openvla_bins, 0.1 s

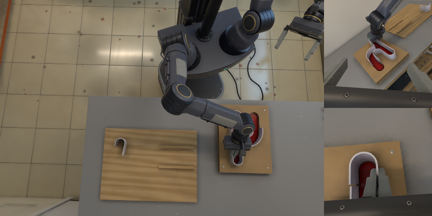R 328 223 1094, -1 72 69, -100 -3 1, 2. L 514 -224 926, -44 86 25, -69 -50 52, 110. Base. Camera 1181, 0 -19 -98

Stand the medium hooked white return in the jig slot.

128 128 130 128 128 128 0 128 128 128 128 128 128 255 128 128 128
